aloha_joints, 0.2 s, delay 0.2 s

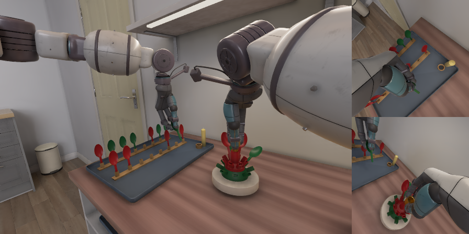R joints 95 26 -63 101 46 -82 43, 785 51 141, 0 1 -100, 93 37 0, 17, tips 21 39 153, 34 77 154, 8 76 154. L joints 132 48 -112 84 95 -82 113, 817 323 137, -10 -51 -85, -15 -84 52, 0, tips 21 -50 152, 33 -63 154, 8 -63 153. Torso joints 414. Base. Camera 348 -146 323, 70 68 -23, 68 -73 -7
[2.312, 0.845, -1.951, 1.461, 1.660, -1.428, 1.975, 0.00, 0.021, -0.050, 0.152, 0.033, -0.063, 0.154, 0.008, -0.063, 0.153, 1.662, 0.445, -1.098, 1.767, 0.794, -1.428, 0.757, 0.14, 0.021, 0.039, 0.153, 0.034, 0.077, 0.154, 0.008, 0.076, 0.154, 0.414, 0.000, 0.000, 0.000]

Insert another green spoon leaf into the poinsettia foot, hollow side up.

[2.159, 0.792, -1.831, 1.388, 1.892, -1.251, 1.791, 0.00, 0.023, -0.069, 0.145, 0.030, -0.053, 0.150, 0.007, -0.053, 0.148, 1.655, 0.444, -1.106, 1.770, 0.779, -1.427, 0.760, 0.02, 0.023, 0.055, 0.148, 0.032, 0.068, 0.151, 0.008, 0.069, 0.150, 0.414, 0.000, 0.000, 0.000]
